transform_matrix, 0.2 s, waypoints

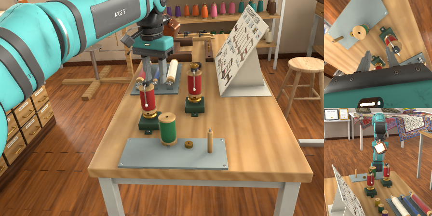R 831 -19 192, 0 0 -100, 18 98 0, 41. Camera 163 -327 512, 79 35 -50, 36 -93 -8
matrix: -0.984 0.179 0.003 0.831 0.179 0.984 0.003 -0.019 -0.003 0.004 -1.000 0.192; gripper: 0.041

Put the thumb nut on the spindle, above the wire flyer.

matrix: -0.928 0.371 0.003 0.817 0.371 0.928 0.003 -0.044 -0.001 0.003 -1.000 0.184; gripper: 0.046
